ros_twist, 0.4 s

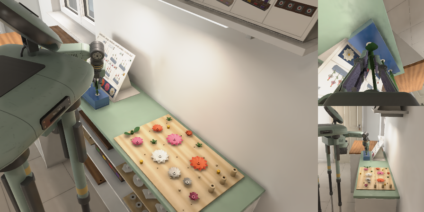R 620 58 128, 25 22 -94, -42 90 9, 15. Base. Camera -438 -566 878, 78 20 -59, 29 -95 7

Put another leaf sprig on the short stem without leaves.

twist: {linear: {x: 0.000, y: -0.002, z: -0.043}, angular: {x: 0.00, y: 0.00, z: 0.00}}
gripper: {position: 0.000}
cmd_vel: {linear: {x: 0.000, y: 0.000}, angular: {z: 0.000}}
